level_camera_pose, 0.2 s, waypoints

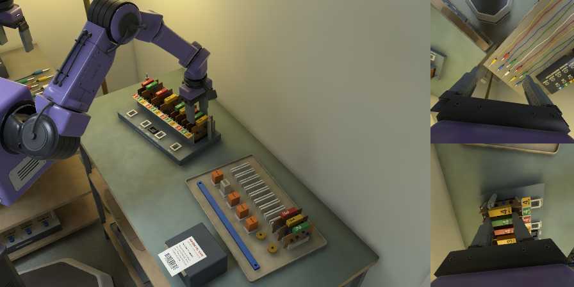R -54 908 1075, 1 100 -1, -72 0 -70, 43. L -628 752 1238, 0 100 0, -92 0 40, 94. Base. Camera 1018, 0 69 72, 100 0 0
R486727519501600499428500430043 L343688559500600500408500540094 B500500500

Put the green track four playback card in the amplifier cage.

R486727518500600500428500430052
